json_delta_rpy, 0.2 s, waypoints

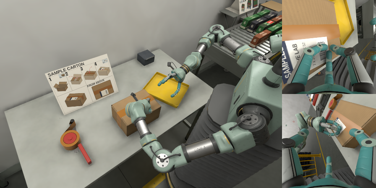R 467 -8 255, 37 83 -41, -16 -37 -91, 117, tips 0 -66 147, 58 34 147, -58 33 147. L 527 94 148, -1 -74 -67, -2 -67 74, 9, tips 0 11 147, 11 -6 147, -12 -6 147. Base. Camera 292 747 1015, 27 -61 -74, -89 -46 6

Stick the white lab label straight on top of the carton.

{"right": {"position": {"x": -8.7, "y": -9.5, "z": 17.8}, "rotation": {"roll": 0.0, "pitch": 0.1, "yaw": 0.2}, "grip": 1.00, "thumb": {"thumb_x": 0.0, "thumb_y": -16.0, "thumb_z": 0.0}, "index": {"index_x": 13.4, "index_y": 7.4, "index_z": -0.7}, "middle": {"middle_x": -13.3, "middle_y": 7.5, "middle_z": -0.8}}, "left": {"position": {"x": 6.2, "y": 12.3, "z": -7.3}, "rotation": {"roll": 0.2, "pitch": 0.4, "yaw": -0.3}, "grip": 0.12, "thumb": {"thumb_x": 0.0, "thumb_y": -0.7, "thumb_z": -0.8}, "index": {"index_x": -1.0, "index_y": -6.0, "index_z": 1.0}, "middle": {"middle_x": -6.8, "middle_y": -6.8, "middle_z": 3.6}}, "base": {"forward": 0.0, "left": -0.1, "turn_left": 0.0}}
